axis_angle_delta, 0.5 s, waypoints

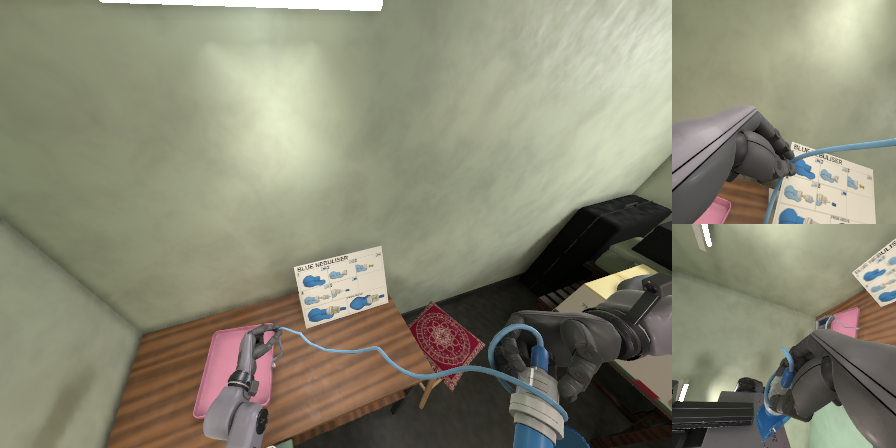R 356 -213 731, -76 62 17, 52 75 -40, 26, tips 14 25 125, 22 65 125, 5 68 126, -12 43 56, -28 40 51. L 545 226 331, 74 -55 -38, -66 -67 -33, 0, tips 15 -37 126, 21 -54 126, 5 -51 127, -12 -43 56, -28 -40 51. Base. Head 6 40. Camera 245 9 1028, 76 8 -64, 10 -99 0

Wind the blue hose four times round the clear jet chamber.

right position: -0.8 -1.5 1.7; rotation: -0.24 -0.56 -0.79 2.9; gripper: 1.2; thumb: 0.5 3.6 -1.4; index: -0.1 -1.7 -0.6; middle: 0.0 -1.9 -0.8; ring: 0.0 0.0 0.0; little: 0.0 0.0 0.1
left position: 0.0 0.0 0.0; gripper: 0.0; thumb: 0.2 -1.8 -0.6; index: -0.1 0.8 -0.3; middle: 0.0 0.8 -0.4; ring: 0.0 0.1 0.0; little: 0.0 0.1 0.1
base: 0.0 0.0 0.0
head: -0.1 0.0
